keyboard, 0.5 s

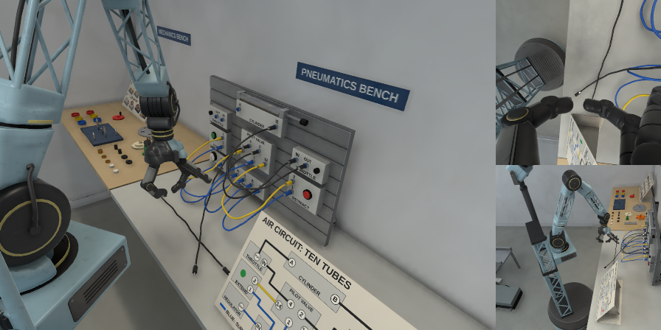R -209 545 782, 6 99 -11, 72 3 69, 15, tips 0 -21 158, 30 124 157, 0 18 160, -30 125 157. Base. Camera 769, 3 49 87, 100 -5 0

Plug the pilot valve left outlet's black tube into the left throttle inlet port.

> d47 f81 s74 i3 e34
